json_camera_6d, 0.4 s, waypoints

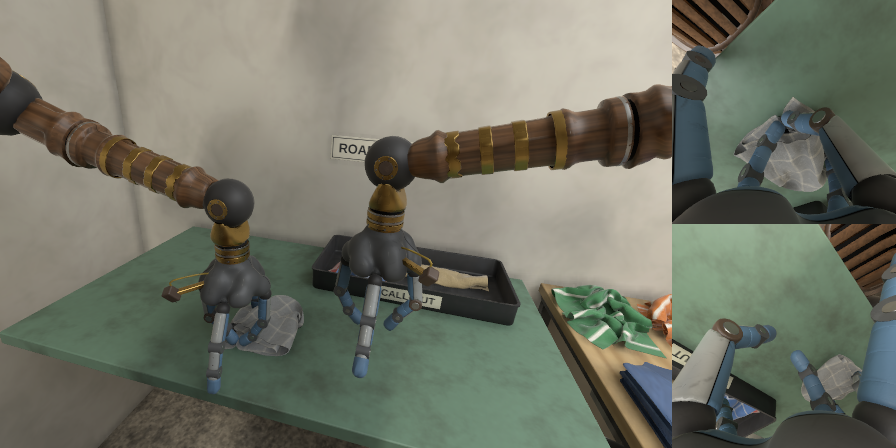R 69 171 609, -5 93 36, -97 -14 21, 35, tips 0 -28 179, 144 0 159, 0 27 179, -146 0 157. L -195 227 667, -5 93 36, -100 -8 6, 0, tips 0 9 177, 116 0 177, 1 -11 176, -115 0 177. Base. Camera 485, 6 -93 -36
{"right": {"position": [0.069, 0.171, 0.609], "rotation": [-0.250, 0.339, -0.907, -0.967, -0.140, 0.214], "gripper": 0.035, "thumb": [0.000, -0.028, 0.179], "index": [0.144, 0.000, 0.159], "middle": [0.000, 0.027, 0.179], "ring": [-0.146, 0.000, 0.157]}, "left": {"position": [-0.195, 0.227, 0.667], "rotation": [-0.082, 0.360, -0.929, -0.995, -0.079, 0.057], "gripper": 0.000, "thumb": [0.000, 0.009, 0.177], "index": [0.116, 0.000, 0.177], "middle": [0.001, -0.011, 0.176], "ring": [-0.115, 0.000, 0.177]}, "base": [0.000, 0.000, 0.000]}

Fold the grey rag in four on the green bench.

{"right": {"position": [0.069, 0.171, 0.609], "rotation": [-0.250, 0.339, -0.907, -0.967, -0.140, 0.214], "gripper": 0.036, "thumb": [0.000, -0.028, 0.179], "index": [0.147, 0.000, 0.157], "middle": [0.000, 0.027, 0.179], "ring": [-0.146, 0.000, 0.157]}, "left": {"position": [-0.195, 0.188, 0.651], "rotation": [-0.082, 0.359, -0.930, -0.995, -0.087, 0.054], "gripper": 0.000, "thumb": [0.000, 0.001, 0.173], "index": [0.116, 0.000, 0.177], "middle": [0.000, -0.001, 0.171], "ring": [-0.115, 0.000, 0.177]}, "base": [0.000, 0.000, 0.000]}
